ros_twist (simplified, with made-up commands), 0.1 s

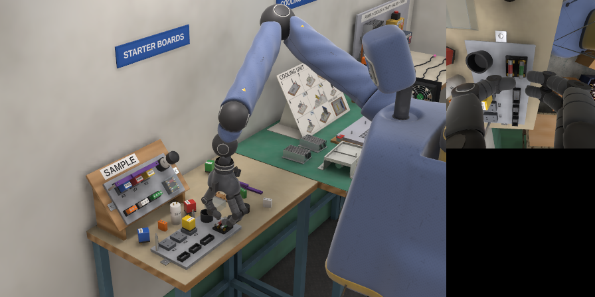R 525 145 56, 1 5 -100, -100 7 -1, 17, tips 0 -20 158, 15 19 160, -15 20 160. Camera -343 1392 1069, 51 -74 -45, -83 -56 -1

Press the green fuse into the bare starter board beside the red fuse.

twist: {linear: {x: 0.021, y: 0.086, z: -0.004}, angular: {x: 0.40, y: -0.01, z: 0.00}}
gripper: {position: 0.011}
thumb: {thumb_x: 0.000, thumb_y: 0.000, thumb_z: 0.000}
index: {index_x: 0.000, index_y: -0.022, index_z: 0.000}
middle: {middle_x: 0.000, middle_y: -0.019, middle_z: 0.000}
